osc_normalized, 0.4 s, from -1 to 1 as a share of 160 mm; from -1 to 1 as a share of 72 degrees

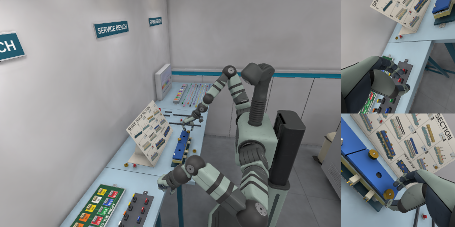R 440 -198 101, 0 0 -100, 100 4 0, 33, tips 13 17 105, 20 62 105, 5 62 105, -8 34 56. L 428 373 152, 0 0 -100, -90 43 0, 24, tips 13 -21 104, 19 -57 105, 5 -57 105, -8 -34 55. Base. Camera 234 893 842, 26 -84 -48, -96 -26 -6

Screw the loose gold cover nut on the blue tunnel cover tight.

[-0.003, -0.007, 0.001, -0.001, 0.001, 0.357, 0.18, 0.000, 0.000, 0.000, 0.000, 0.000, 0.000, 0.000, 0.000, 0.000, 0.000, 0.000, 0.000, 0.000, 0.000, 0.000, 0.000, 0.000, 0.000, 0.41, 0.000, 0.000, 0.000, 0.000, 0.000, 0.000, 0.000, 0.000, 0.000, 0.000, 0.000, 0.000, 0.000, 0.000, 0.000]
